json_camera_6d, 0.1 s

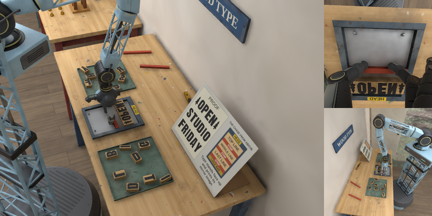R -269 35 1709, -6 71 70, -38 -67 64, 55, tips 0 -40 176, 30 125 157, 0 38 178, -30 125 157. Base. Camera 2139, 5 -71 -71
{"arm": {"position": [-0.269, 0.035, 1.709], "rotation": [-0.924, 0.230, -0.306, -0.379, -0.668, 0.641], "gripper": 0.055, "thumb": [0.000, -0.040, 0.176], "index": [0.030, 0.125, 0.157], "middle": [0.000, 0.038, 0.178], "ring": [-0.030, 0.125, 0.157]}, "base": [0.000, 0.000, 0.000]}

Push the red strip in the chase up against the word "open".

{"arm": {"position": [-0.252, 0.031, 1.715], "rotation": [-0.924, 0.230, -0.306, -0.379, -0.668, 0.641], "gripper": 0.056, "thumb": [0.000, -0.041, 0.176], "index": [0.030, 0.124, 0.156], "middle": [0.000, 0.039, 0.178], "ring": [-0.030, 0.125, 0.157]}, "base": [0.000, 0.000, 0.000]}
